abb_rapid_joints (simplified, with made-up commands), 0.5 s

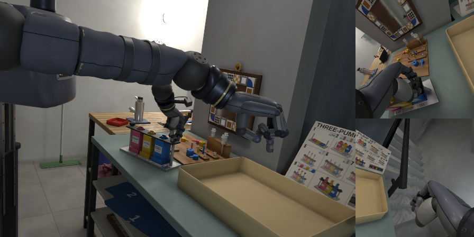R joints 95 62 -98 96 42 -40 61, 688 -333 295, 43 1 -90, 90 -1 43, 0, tips 21 44 80, 18 47 124, 6 44 75, -10 40 66, -22 39 60. L joints 95 33 -116 113 62 -97 145, 485 194 130, -1 0 -100, -49 -87 0, 18, tips 16 -31 124, 23 -63 125, 6 -64 125, -10 -40 64, -21 -40 58. Torso joints 785. Base. Camera 508 -893 456, -2 98 -22, 99 5 12
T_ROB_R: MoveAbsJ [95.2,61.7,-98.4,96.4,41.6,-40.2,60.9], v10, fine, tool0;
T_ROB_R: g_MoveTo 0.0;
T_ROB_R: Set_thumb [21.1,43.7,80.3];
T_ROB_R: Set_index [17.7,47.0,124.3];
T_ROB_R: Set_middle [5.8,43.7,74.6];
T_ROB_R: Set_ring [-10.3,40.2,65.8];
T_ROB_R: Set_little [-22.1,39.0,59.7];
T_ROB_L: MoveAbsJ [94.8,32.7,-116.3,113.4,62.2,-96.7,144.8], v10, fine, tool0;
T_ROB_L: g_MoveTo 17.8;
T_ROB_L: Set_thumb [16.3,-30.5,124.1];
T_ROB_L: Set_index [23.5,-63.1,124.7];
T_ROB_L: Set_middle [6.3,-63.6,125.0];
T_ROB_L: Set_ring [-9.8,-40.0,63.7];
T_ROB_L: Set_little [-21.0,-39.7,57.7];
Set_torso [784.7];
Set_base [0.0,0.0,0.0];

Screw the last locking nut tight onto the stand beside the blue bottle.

T_ROB_R: MoveAbsJ [94.8,61.6,-98.4,96.3,41.0,-40.0,61.4], v10, fine, tool0;
T_ROB_R: Set_thumb [21.1,43.9,80.0];
T_ROB_R: Set_index [17.5,47.7,124.8];
T_ROB_R: Set_ring [-10.3,40.2,65.7];
T_ROB_R: Set_little [-22.5,38.3,60.0];
T_ROB_L: MoveAbsJ [99.6,50.5,-124.9,125.0,37.7,-62.3,96.7], v150, fine, tool0;
T_ROB_L: g_MoveTo 2.0;
T_ROB_L: Set_thumb [15.2,-42.6,120.3];
T_ROB_L: Set_index [22.5,-58.1,123.7];
T_ROB_L: Set_middle [6.3,-56.6,123.0];
T_ROB_L: Set_ring [-9.7,-40.1,59.0];
T_ROB_L: Set_little [-20.9,-40.1,54.2];
Set_torso [787.6];
